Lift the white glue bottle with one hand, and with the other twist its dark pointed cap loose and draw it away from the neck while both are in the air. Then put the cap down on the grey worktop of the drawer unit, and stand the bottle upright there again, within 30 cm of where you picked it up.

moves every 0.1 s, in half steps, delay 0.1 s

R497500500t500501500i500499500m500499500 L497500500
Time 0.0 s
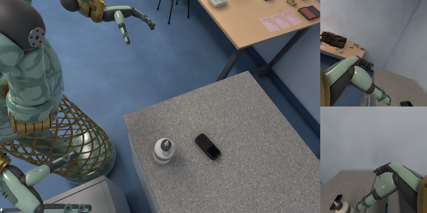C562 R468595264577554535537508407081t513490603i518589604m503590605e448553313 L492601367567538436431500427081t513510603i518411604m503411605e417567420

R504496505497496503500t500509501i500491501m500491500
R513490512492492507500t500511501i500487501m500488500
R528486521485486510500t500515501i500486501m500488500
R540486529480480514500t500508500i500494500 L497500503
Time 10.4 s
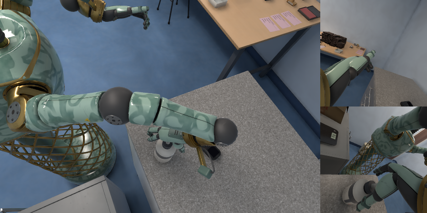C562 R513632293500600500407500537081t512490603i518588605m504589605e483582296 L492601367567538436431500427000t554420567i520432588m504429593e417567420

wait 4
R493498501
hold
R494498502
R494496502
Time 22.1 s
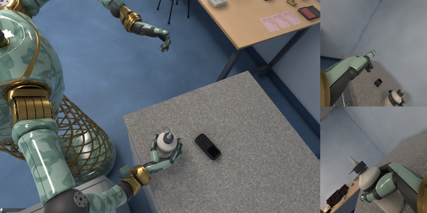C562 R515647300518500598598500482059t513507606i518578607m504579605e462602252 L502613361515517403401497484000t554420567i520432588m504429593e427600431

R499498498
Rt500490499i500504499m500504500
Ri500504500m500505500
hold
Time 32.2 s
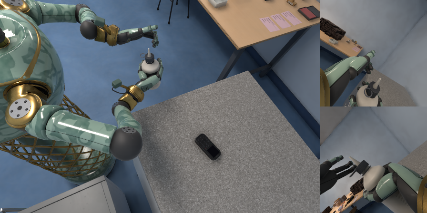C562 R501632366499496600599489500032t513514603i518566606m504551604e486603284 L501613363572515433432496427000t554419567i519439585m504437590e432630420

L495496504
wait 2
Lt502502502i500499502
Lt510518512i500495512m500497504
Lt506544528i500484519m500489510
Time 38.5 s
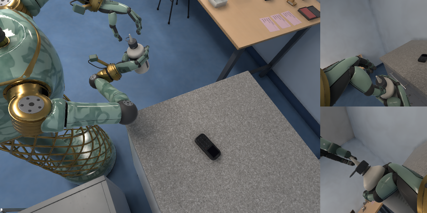C562 R491630381545475585583477449032t513514603i518566606m504551605e482630315 L482611376534589470409523465050t513492604i520430605m505430605e427597431

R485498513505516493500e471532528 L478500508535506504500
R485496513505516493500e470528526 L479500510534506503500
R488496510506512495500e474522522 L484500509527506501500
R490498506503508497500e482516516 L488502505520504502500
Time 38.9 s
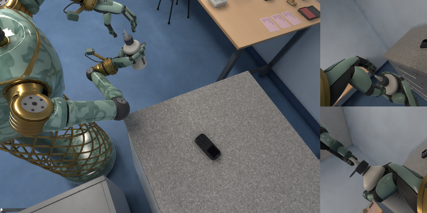C562 R488629384554469578575476438032t513514603i518566606m504551605e475637321 L477611380531595492407529477050t513492604i520430605m505430605e427592429

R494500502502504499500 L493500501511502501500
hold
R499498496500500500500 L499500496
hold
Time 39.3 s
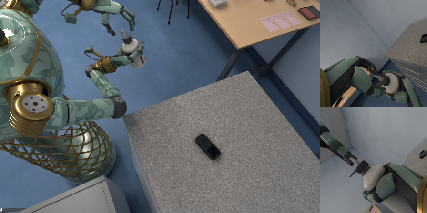C562 R488629385556467576573476436032t513514603i518566606m504551605e473639323 L476611381531595498407530480050t513492604i520430605m505430605e427590429

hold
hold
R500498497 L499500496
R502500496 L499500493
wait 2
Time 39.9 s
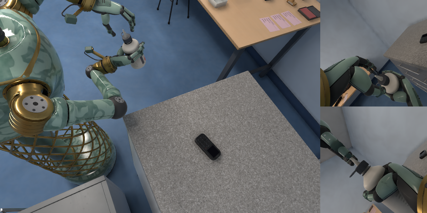C562 R488629385556467576573476436032t513514603i518566606m504551605e473639323 L477611380531595498407530480050t513492604i520430605m505430605e427590428

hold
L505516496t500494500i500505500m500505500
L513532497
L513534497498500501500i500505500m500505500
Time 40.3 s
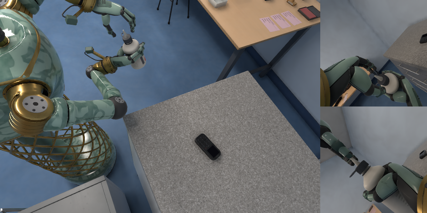C562 R488629385556467576573476436032t513514603i518566606m504551605e473639323 L477613380531595498407530480048t513491604i520431605m505430605e428591428

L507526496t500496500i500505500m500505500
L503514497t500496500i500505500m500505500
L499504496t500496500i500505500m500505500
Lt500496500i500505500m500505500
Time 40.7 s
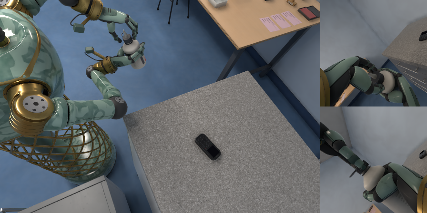C562 R488629385556467576573476436032t513514603i518566606m504551605e473639323 L480618380530595497406529480036t513485604i520437605m505437605e428594429

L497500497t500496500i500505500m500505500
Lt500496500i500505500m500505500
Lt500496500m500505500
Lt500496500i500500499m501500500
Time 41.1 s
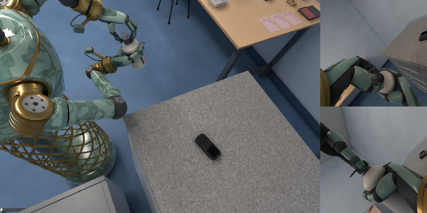C562 R488629385556467576573476436032t513514603i518566606m504551605e473639323 L480618380530595497407529480026t513481604i520442606m505442605e428594429

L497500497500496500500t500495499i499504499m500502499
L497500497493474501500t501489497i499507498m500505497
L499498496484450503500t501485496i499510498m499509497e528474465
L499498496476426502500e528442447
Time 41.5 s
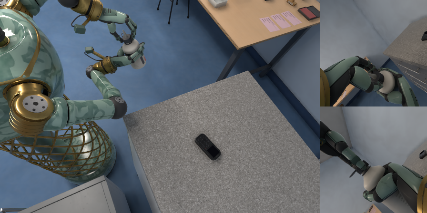C562 R488629385556467576573476436032t513514603i518566606m504551605e473639323 L480619380530595498407529476024t513479604i520443605m506443605e430593427

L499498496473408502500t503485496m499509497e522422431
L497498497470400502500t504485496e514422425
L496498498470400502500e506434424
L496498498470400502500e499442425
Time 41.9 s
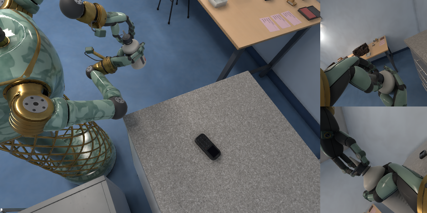C562 R488629385556467576573476436032t512514603i518566606m504551605e473639323 L480618380529596498445515418022t511479604i521444605m505444605e435578413

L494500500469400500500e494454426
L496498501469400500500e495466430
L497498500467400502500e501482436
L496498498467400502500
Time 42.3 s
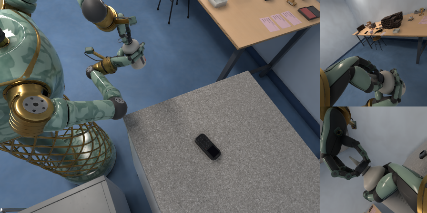C562 R488629385556467576573476436032t512514603i518566606m504551605e473639323 L480618380529596498518493402022t512479604i521445605m505444605e434567396

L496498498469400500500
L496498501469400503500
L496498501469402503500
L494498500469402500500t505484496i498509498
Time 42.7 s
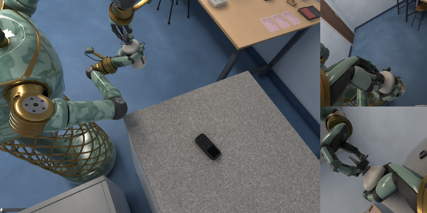C562 R488629384556467576573476436032t513514603i518567606m504551605e473639323 L480618380529596498580474446022t512479604i521445605m505444605e437571391

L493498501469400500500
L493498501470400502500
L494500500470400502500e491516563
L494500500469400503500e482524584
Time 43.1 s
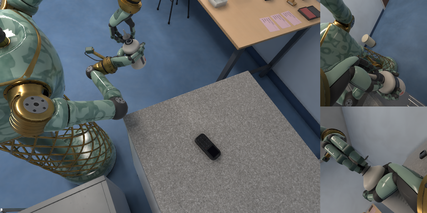C562 R488629385556468576573476436032t513514603i518567606m504551605e473639323 L480618380530595497593472522022t513479604i520444606m505444605e438574399

L494498500469400503500e472534593
L496498501470400502500e461534589
L496498501470400502500
R497498497 L496498498469400500500
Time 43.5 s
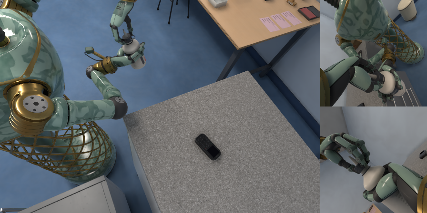C562 R488629385556468576573476436032t513514603i518567606m504551605e473639323 L480618380530595498551486585022t513479604i520444606m505444605e431579418

L495498497470404502500
L496498495474420504500t500484495m501506498
L496498495480440501500
L497494497490466501500
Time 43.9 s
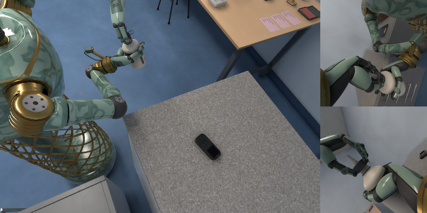C562 R488629385556467576573476436032t512514603i518567606m504551605e473639323 L479617380530595497491506599022t515479604i520444606m504445605e417577429

L495484497
L487468498
L483454499
L480450498
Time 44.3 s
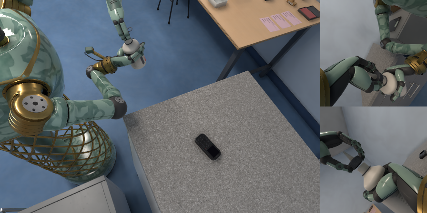C562 R488629385556467576573476436032t512514603i518567606m504551605e473639323 L478613380530595497470512594022t514479604i520444606m506445605e412575429

L482454497
L489472496
hold
hold
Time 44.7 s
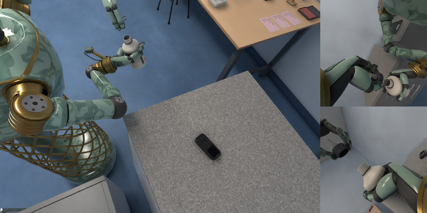C562 R488629385556467576573476436032t512514603i518567606m504551605e473639323 L475604380530595497470512595022t514479604i520444606m506445605e409572429

hold
hold
hold
R508498475500500503500e508506475 L506500476t499484496
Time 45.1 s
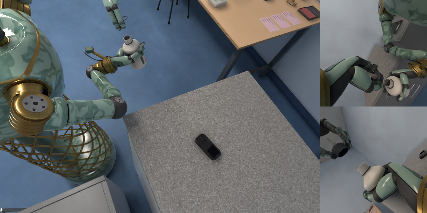C562 R488629385556467576573476436032t512514603i518567606m504551605e473639323 L475604380530595497470512595022t514479604i520444606m506445605e410572429

R519500452498498504500e516512444 L513500454
R531502429500494506500e518516413 L522506431497500500500
R539502414501492507500e511516390 L528512418496500501500e555502469
R542502408502492509500e502510382 L528518416496500501500e558506466
